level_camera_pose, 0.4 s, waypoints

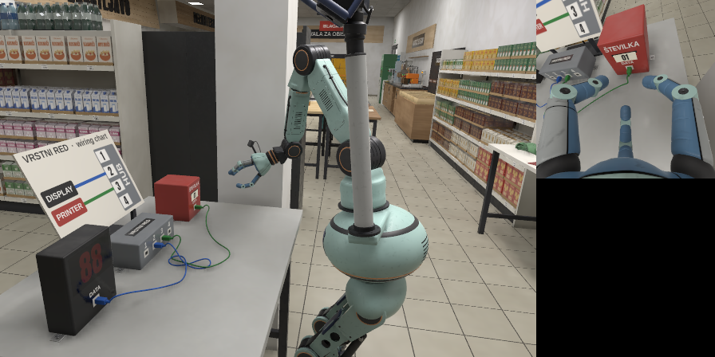R -121 431 1455, -88 47 -8, 30 68 66, 55, tips 0 -36 147, 31 18 147, -31 18 147. Base. Camera 599, 1 29 96, 100 -2 0
R470608614412547492530568566055t500500500i500500500m500500500 B500500500

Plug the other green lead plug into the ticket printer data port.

done
